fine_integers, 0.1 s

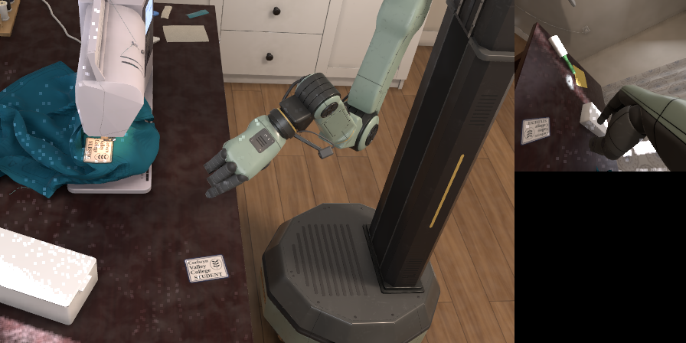R 521 372 216, 51 -17 -85, 60 77 21, 17, tips 19 31 148, 20 81 150, 8 53 90, -13 49 80. Camera 656 1301 1166, -16 -71 -69, -99 11 12
52071,37231,21589,9098,24150,328,1708,1926,3059,14845,2004,8093,15047,800,5260,8967,-1349,4872,8010

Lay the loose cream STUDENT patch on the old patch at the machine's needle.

52071,37241,19547,9098,24152,325,1737,1884,3099,14896,1974,8146,15050,793,5250,9022,-1347,4873,8021
